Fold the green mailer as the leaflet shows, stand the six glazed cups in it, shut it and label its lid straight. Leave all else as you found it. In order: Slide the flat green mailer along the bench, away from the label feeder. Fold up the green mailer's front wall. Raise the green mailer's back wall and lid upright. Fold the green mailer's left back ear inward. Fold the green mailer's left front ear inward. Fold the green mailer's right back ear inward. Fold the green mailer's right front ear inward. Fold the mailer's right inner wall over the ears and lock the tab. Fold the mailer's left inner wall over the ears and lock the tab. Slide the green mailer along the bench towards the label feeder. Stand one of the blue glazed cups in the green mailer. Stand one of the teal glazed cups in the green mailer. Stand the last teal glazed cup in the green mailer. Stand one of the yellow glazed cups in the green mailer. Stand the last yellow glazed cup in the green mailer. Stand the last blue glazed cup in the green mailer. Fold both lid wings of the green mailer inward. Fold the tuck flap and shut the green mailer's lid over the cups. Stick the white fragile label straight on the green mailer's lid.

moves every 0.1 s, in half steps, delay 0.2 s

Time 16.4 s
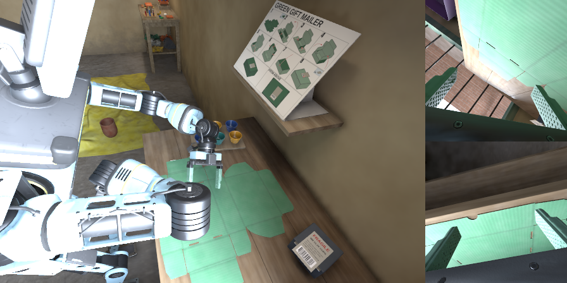C543 R450679354535593512468500595110e495605311 L503663362500568427586538535110e440631448

L497542532544518493500e513496472
L501536534540516494500e513498475
L504528534537514494500e511498477
L504520534537512494500e510496478
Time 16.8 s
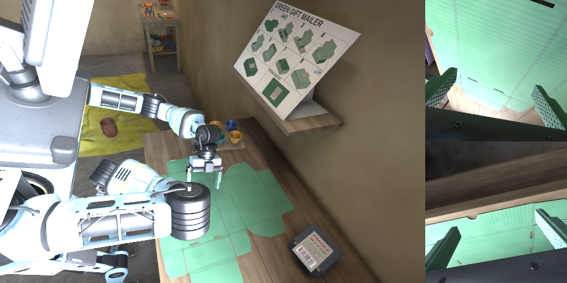C543 R450679354535593512468500595110e494605311 L502672368497587451592522532110e443631442

L505516533533508495500e510496481
L505512530529508496500e508498482
L506506527526506496500e507496483
L504504523524504497500e505496485
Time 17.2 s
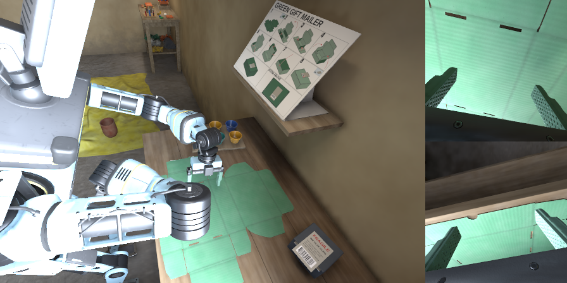C543 R450679354535593512468500595110e495605311 L503677376497597478596509527110e445630438

L503502519520504498500e505498488
L503502516517504498500e505500490
L505500514513502496500e502498493
L501500510509500498500e500500494
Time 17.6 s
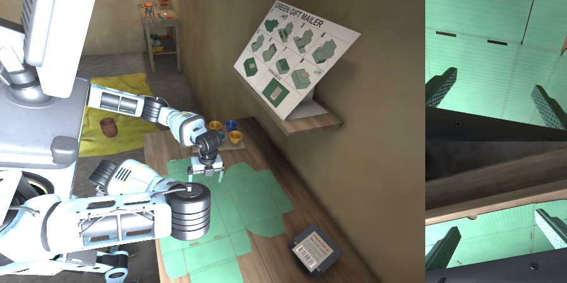C543 R450679354535593512468500595110e495605311 L504678380499600493597503525110e447630434

hold
L499502501501500501500
L501498501
hold
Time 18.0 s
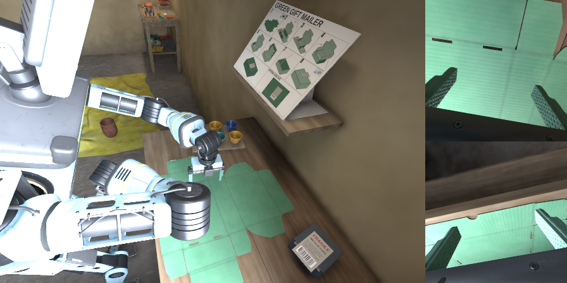C543 R450679354535593512468500595110e494605311 L505678382500600500597500524110e447630433

hold
R500504500501500499473 L500524500
R501508501501500499460 L500550503501502499500
R503512500500500500460 L500562506
